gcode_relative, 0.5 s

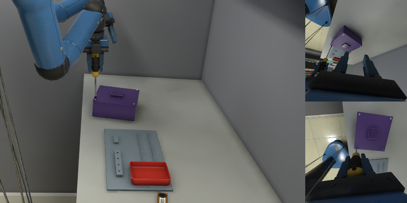R 430 110 214, 11 9 -99, 95 -30 8, 31. L 588 329 247, 11 -59 -80, 99 7 9, 44. Base. Camera -185 -1236 735, 51 76 -40, 85 -51 11

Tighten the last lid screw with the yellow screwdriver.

T1 G91 G1 X-3.1 Y-0.7 Z11.0 A-1.2 B-1.2 C13.1 S0.0
